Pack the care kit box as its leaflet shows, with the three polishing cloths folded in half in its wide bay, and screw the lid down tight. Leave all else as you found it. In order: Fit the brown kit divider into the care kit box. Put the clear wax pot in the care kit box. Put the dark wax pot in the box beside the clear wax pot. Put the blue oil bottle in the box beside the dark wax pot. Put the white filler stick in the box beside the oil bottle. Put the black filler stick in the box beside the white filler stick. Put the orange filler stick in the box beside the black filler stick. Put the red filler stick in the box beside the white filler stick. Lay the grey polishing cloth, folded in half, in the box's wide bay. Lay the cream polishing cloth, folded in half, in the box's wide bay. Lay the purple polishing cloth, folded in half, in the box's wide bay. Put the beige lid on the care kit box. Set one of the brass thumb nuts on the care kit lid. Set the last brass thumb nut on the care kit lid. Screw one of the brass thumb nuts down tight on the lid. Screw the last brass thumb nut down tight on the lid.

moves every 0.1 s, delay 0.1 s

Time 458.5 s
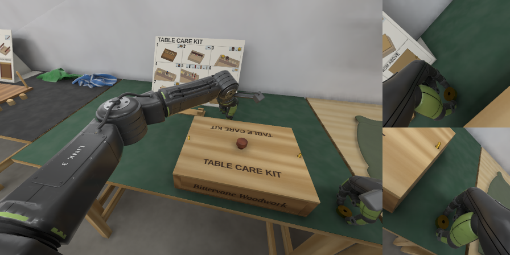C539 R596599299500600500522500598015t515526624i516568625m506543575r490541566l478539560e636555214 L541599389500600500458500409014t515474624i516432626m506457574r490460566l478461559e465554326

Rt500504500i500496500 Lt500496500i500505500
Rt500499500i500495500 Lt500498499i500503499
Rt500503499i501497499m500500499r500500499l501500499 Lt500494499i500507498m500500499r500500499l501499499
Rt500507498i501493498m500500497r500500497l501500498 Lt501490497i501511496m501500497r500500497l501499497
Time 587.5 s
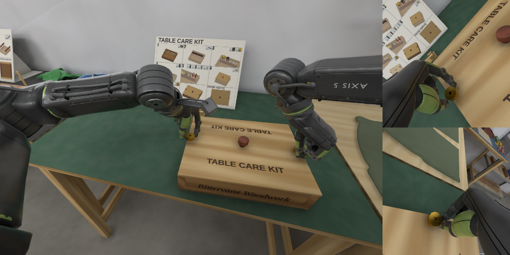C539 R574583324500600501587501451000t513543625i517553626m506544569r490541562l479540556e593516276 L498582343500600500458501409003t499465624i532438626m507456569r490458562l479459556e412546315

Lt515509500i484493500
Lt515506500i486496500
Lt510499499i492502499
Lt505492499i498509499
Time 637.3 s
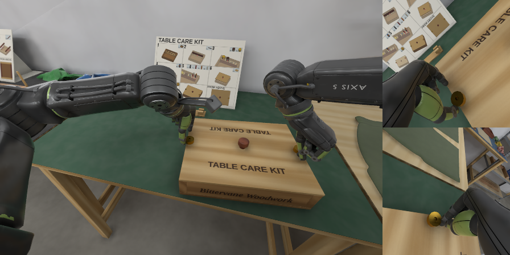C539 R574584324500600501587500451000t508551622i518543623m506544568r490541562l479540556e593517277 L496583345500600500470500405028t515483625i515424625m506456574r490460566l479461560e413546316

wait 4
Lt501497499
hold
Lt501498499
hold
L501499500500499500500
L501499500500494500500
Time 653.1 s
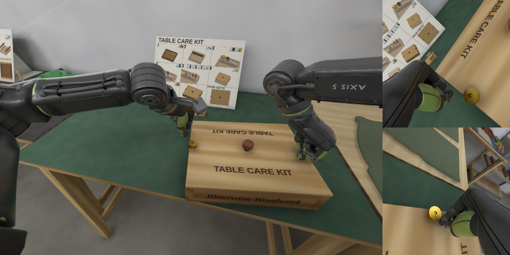C539 R574584324500600501587500451000t508550621i518544623m506544574r490540566l479539560e593517277 L495583345499600500451500413000t510457623i518452625m507455563r490457556l478458551e408543313

L501499499500504500500
L501500499500503500500
L501500499500504500500
L501499500500504500500
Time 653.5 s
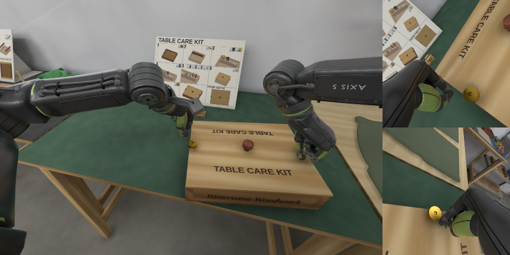C539 R574584324500600501587500451000t508550621i518544623m506544574r490540566l479539560e593517277 L495583345499600500446500416000t510457623i518452625m507455563r490457556l478458551e408544313

L501499500500504500500
L501499500500504500500
L500499499500503500500
L500499499500503500500
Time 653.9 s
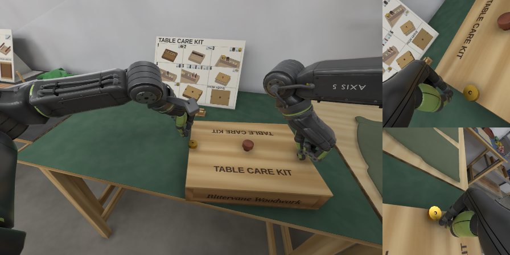C539 R574584324500600501587500451000t508550621i518544623m506544574r490540566l479539560e593517277 L495583345499600500441500419000t510457623i518452625m507455563r490457556l478458551e407545312

L501499500500504500500
L501499500500504500500
L501499499500504500500
L501499499500504500500
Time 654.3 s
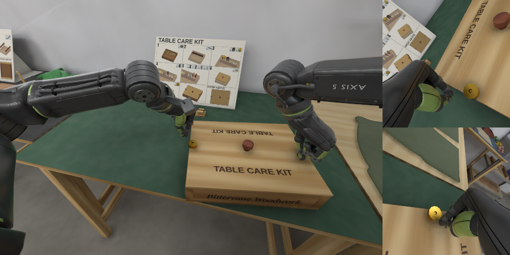C539 R574584324500600501587500451000t508550621i518544623m506544574r490540566l479539560e593517277 L495583345499600500437500423000t510457623i518452625m507455563r490457556l478458551e406545312

L501500499500504500500
L501500499500503500500
L501499500500503501500
L501499500500504501500
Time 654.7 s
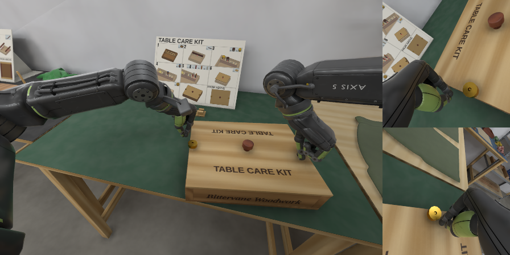C539 R574584324500600501587500451000t508550621i518544623m506544574r490540566l479539560e593517277 L495583345499600500433500426000t510457623i518452625m507455563r490457556l478458551e405546312

L501499500500504500500
L500499499500504500500
L501499499500504500500
L501499500500503500500
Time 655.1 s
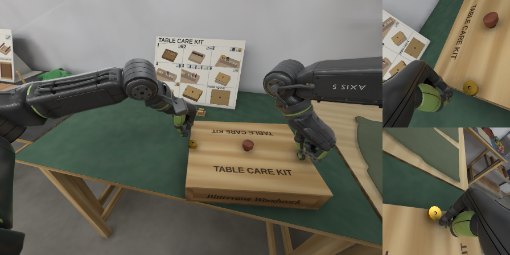C539 R574584324500600501587500451000t508550621i518544623m506544574r490540566l479539560e593517277 L495583345499600500428499431000t510457623i518452624m507455563r490457556l478458551e405546312

hold
hold
hold
Lt508475488i505524486m500500501r500501501l500500501
Lt506499498i500499498m500501505r500501502l501502503
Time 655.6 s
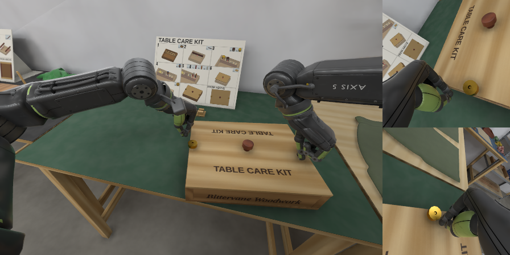C539 R574584324500600501587500451000t508549621i518544623m506544574r490540566l479539560e593517277 L495583345499600500427499432000t510457623i518452624m507455563r490457556l478458551e405547312

Lt504526505i496468506m500500507r500504506l501502505
Lt503532505i496463506m500501506r500502506l501502507
Li496466507m499500506
Lt505518502i498482502m500501504r500500502l500501504
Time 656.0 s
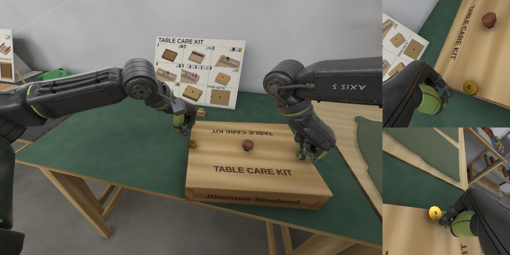C539 R574584324500600501587500451000t508549621i518544623m506544574r490540566l479539560e593517277 L495583345499600500427499432000t510464622i517443623m507455569r490460561l479460556e405547312

Lm500501504r500500502l500500502
Lm500500502r500500502
Li500499500r500500502
Lm500500501r500500502
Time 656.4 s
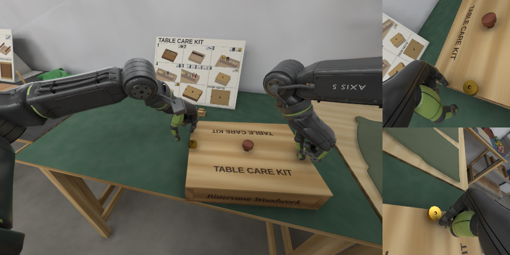C539 R574584324500600501587500451000t508549621i518544623m506544574r490540566l479539560e593517277 L495583345499600500427499432025t515481624i515425625m506457574r490460564l478461560e405547312

hold
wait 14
L501499499501493500500
L501499499501487500500
L502499499500484500500
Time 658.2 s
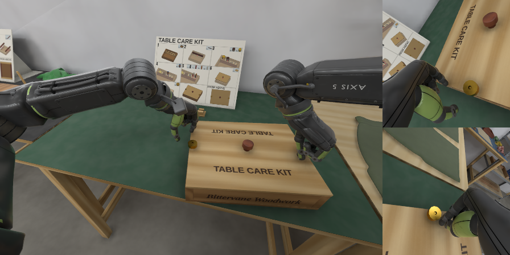C539 R574584324500600501587500451000t508549621i518544623m506544574r490540566l479539560e593517277 L495583345499600501430500429026t515482624i515425625m506457575r490460566l479461560e405546312

L501499499500484500500
L501499500500484500500
L501499500500484500500
L501500499500484500500
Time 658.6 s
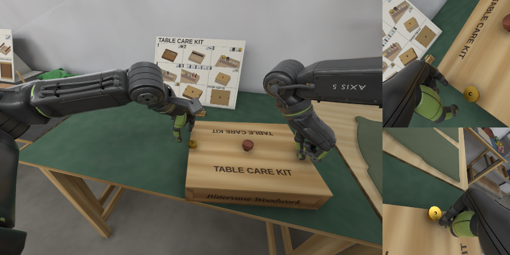C539 R574584324500600501587500451000t508549621i518544623m506544574r490540566l479539560e593517277 L495583345499600500449500414026t515482624i515425625m506457575r490460566l479461560e408545313

L501500499500484500500
L501499499500484500500e513493505
L501499500501484500500
L501499500501484500500
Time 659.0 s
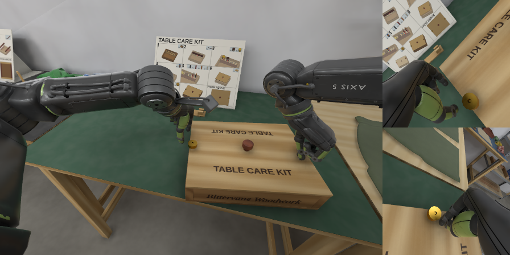C539 R574584324500600501587500451000t508549621i518544623m506544574r490540566l479539560e593517277 L495583345500600500472500404026t515482624i515425625m506457575r490460566l479461560e412542315

L501499499500485501500
L501499499500491501500
hold
hold
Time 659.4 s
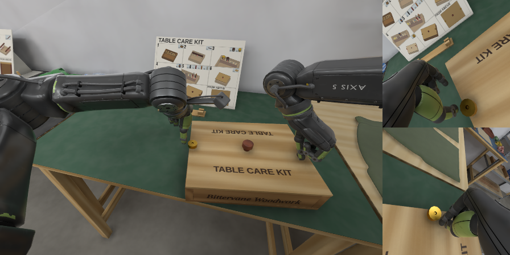C539 R574584324500600501587500451000t508549621i518544623m506544574r490540566l479539560e593517277 L495583345499600501492501400026t515482624i515425625m506457575r490460566l479461560e417541317

hold
R501501498t507492503i498508502
R501496498t507485503i498515503 L501498499
R500488498t506478503i497523503 L501496499
R500481499500499500500t506478502i497526503 L500495499
